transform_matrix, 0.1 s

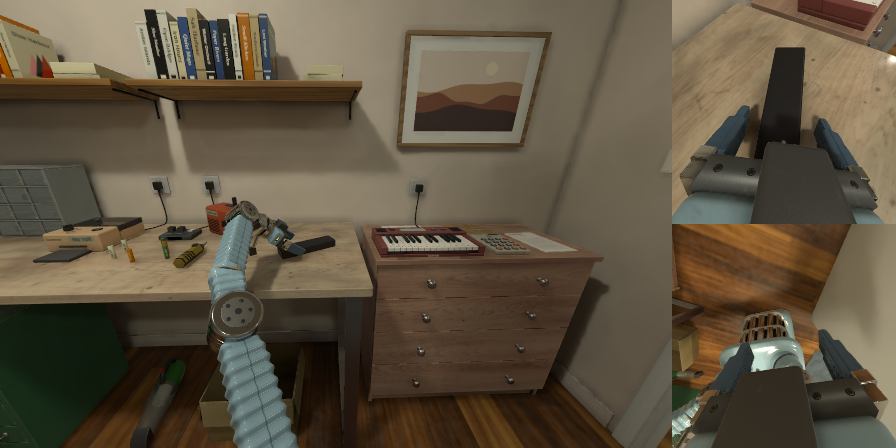R 425 -202 85, 0 0 -100, 0 -100 0, 94. L 288 807 42, 77 14 -63, -1 -97 -23, 94. Camera 20 82 374, 49 81 -32, 85 -52 0
right matrix: 1.000 -0.001 -0.002 0.425 -0.001 -1.000 0.000 -0.202 -0.002 0.000 -1.000 0.085; gripper: 0.094
left matrix: 0.644 -0.008 0.765 0.288 -0.183 -0.973 0.143 0.807 0.743 -0.232 -0.628 0.042; gripper: 0.094

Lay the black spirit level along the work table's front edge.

right matrix: 1.000 -0.001 -0.001 0.425 -0.001 -1.000 0.001 -0.202 -0.001 -0.001 -1.000 0.085
left matrix: 0.642 -0.005 0.766 0.319 -0.182 -0.972 0.147 0.811 0.744 -0.234 -0.625 0.035
